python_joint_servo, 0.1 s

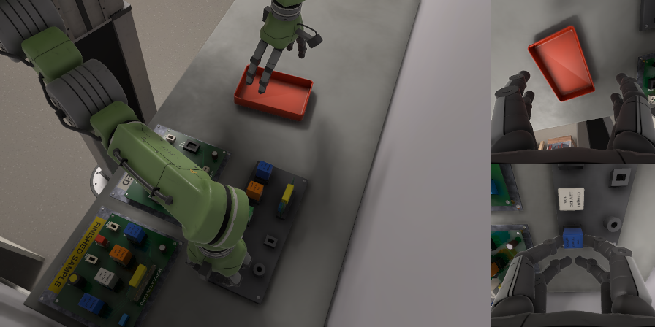R joints 4 25 36 42 133 129 112, 624 -235 60, 1 -1 -100, 95 31 0, 24, tips 18 -20 146, 18 21 147, -18 10 143, -18 -10 143. L joints -3 -40 93 62 112 157 -155, 421 180 128, 0 0 -100, 0 -100 0, 126, tips 18 74 147, 18 -74 147, -18 -74 147, -18 74 147. Torso joints 837. Base. Camera 760 -361 766, -30 40 -87, 75 66 4
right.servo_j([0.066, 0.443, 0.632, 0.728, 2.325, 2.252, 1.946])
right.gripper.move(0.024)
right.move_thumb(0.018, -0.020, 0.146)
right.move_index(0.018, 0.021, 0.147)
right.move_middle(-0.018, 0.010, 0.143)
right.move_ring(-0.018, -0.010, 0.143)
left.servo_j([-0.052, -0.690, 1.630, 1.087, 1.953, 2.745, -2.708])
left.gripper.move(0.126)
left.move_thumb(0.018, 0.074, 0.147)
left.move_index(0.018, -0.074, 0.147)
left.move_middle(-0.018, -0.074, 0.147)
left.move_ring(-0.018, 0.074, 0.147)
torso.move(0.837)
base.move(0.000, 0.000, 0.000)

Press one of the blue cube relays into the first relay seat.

right.servo_j([0.066, 0.442, 0.632, 0.728, 2.324, 2.251, 1.946])
right.gripper.move(0.008)
right.move_thumb(0.018, 0.011, 0.129)
right.move_index(0.018, -0.022, 0.120)
right.move_middle(-0.018, -0.021, 0.122)
right.move_ring(-0.018, 0.021, 0.121)
left.servo_j([-0.052, -0.688, 1.631, 1.085, 1.952, 2.746, -2.708])
